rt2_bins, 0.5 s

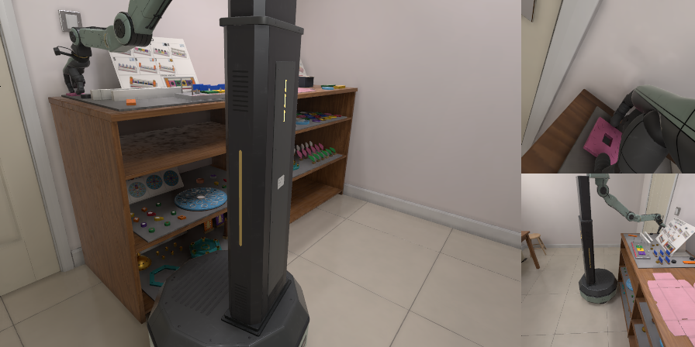R 857 -108 894, 0 0 -100, 97 -24 0, 32, tips 21 22 132, 21 91 133, 8 54 78, -14 51 69. Base. Camera -483 756 1045, 41 -84 -35, -89 -45 2

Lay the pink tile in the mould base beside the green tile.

0 110 125 161 128 128 128 218 129 129 128 129 127 128 128 128 127 128 128 127 128 128 128
